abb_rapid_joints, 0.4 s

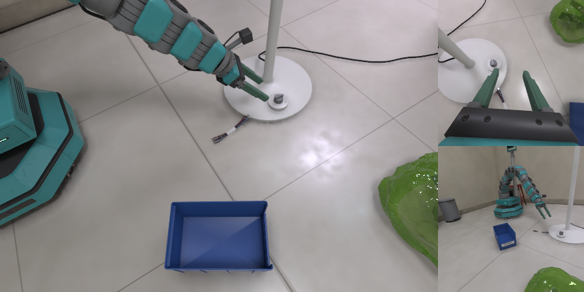R joints -71 20 1 20 75 -1 105, 334 754 196, 26 62 -74, 93 -37 1, 54. Torso joints 15. Camera 706 447 716, -46 20 -86, 51 86 -8
MoveAbsJ [-71.2,19.7,1.3,19.7,75.0,-0.6,104.6], vmax, fine, tool0;
g_MoveTo 54.0;
Set_torso [14.7];

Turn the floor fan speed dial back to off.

MoveAbsJ [-76.0,23.7,-0.4,16.1,82.1,-3.8,109.2], vmax, fine, tool0;
